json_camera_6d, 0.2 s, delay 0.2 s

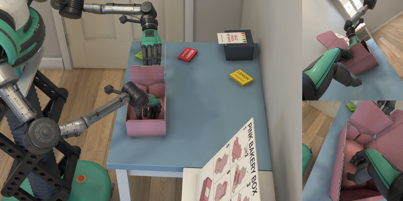R -26 64 1731, 2 78 63, 39 -58 71, 31, tips 15 24 124, 21 70 125, 4 70 125, -13 70 121, -27 72 109. L -14 -133 1812, 4 96 28, -2 -28 96, 75, tips 15 -2 125, 21 -91 125, 4 -94 126, -12 -93 121, -27 -97 106. Base. Camera 2080, -5 -74 -67
{"right": {"position": [-0.026, 0.064, 1.731], "rotation": [-0.920, -0.233, 0.314, 0.390, -0.583, 0.712], "gripper": 0.031, "thumb": [0.015, 0.024, 0.124], "index": [0.021, 0.070, 0.125], "middle": [0.004, 0.070, 0.125], "ring": [-0.013, 0.070, 0.121], "little": [-0.027, 0.072, 0.109]}, "left": {"position": [-0.014, -0.133, 1.812], "rotation": [-0.999, 0.043, -0.009, -0.021, -0.277, 0.961], "gripper": 0.075, "thumb": [0.015, -0.002, 0.125], "index": [0.021, -0.091, 0.125], "middle": [0.004, -0.094, 0.126], "ring": [-0.012, -0.093, 0.121], "little": [-0.027, -0.097, 0.106]}, "base": [0.000, 0.000, 0.000]}

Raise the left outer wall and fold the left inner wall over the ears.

{"right": {"position": [-0.028, 0.078, 1.738], "rotation": [-0.920, -0.235, 0.314, 0.392, -0.557, 0.732], "gripper": 0.037, "thumb": [0.015, 0.023, 0.124], "index": [0.021, 0.081, 0.127], "middle": [0.004, 0.071, 0.126], "ring": [-0.012, 0.069, 0.121], "little": [-0.027, 0.072, 0.109]}, "left": {"position": [-0.013, -0.104, 1.774], "rotation": [-1.000, 0.018, 0.017, 0.010, -0.341, 0.940], "gripper": 0.062, "thumb": [0.015, -0.009, 0.125], "index": [0.021, -0.083, 0.125], "middle": [0.004, -0.086, 0.126], "ring": [-0.012, -0.084, 0.121], "little": [-0.027, -0.090, 0.109]}, "base": [0.000, 0.000, 0.000]}
